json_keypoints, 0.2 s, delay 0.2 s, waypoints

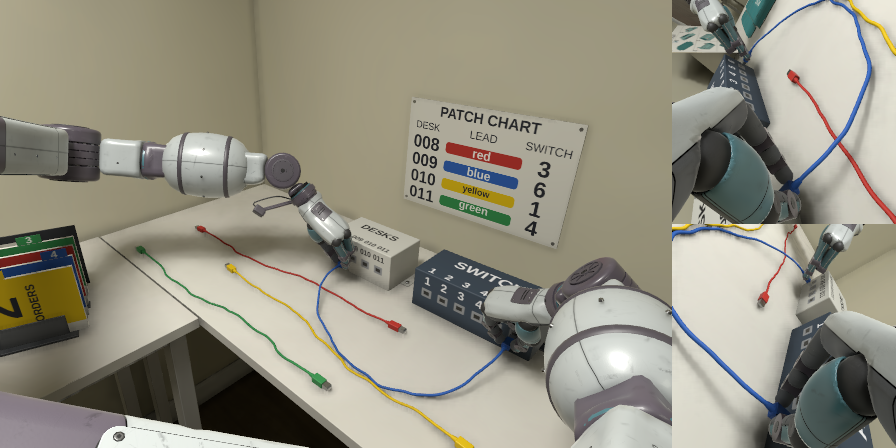R 849 -33 59, 36 20 -91, -26 96 10, 2, tips 20 42 153, 24 72 155, 9 56 78. L 726 363 59, 39 7 -92, -26 97 -4, 3, tips 21 -41 153, 24 -72 155, 8 -56 78. Base. Camera 246 -437 611, 45 78 -44, 87 -50 1
{"right": {"points": [805.8, -56.4, 168.0, 851.9, -43.2, 57.5, 846.2, -22.3, 59.8], "thumb": [19.7, 41.8, 152.9], "index": [24.1, 72.3, 154.9], "middle": [8.7, 55.6, 78.2]}, "left": {"points": [679.1, 354.8, 169.1, 722.9, 374.3, 58.5, 728.7, 352.4, 59.3], "thumb": [21.4, -40.8, 152.9], "index": [24.1, -71.6, 155.3], "middle": [8.5, -56.2, 78.2]}, "base": [0.0, 0.0, 0.000]}

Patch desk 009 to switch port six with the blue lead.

{"right": {"points": [810.3, -55.1, 168.0, 856.8, -40.6, 57.9, 851.7, -21.4, 60.1], "thumb": [20.7, 48.7, 151.0], "index": [25.7, 64.9, 152.6], "middle": [8.7, 55.6, 78.0]}, "left": {"points": [684.6, 354.6, 169.8, 728.6, 373.6, 59.3, 733.6, 353.9, 59.8], "thumb": [23.2, -48.5, 150.9], "index": [25.5, -64.1, 152.4]}, "base": [-0.1, 0.0, 0.000]}
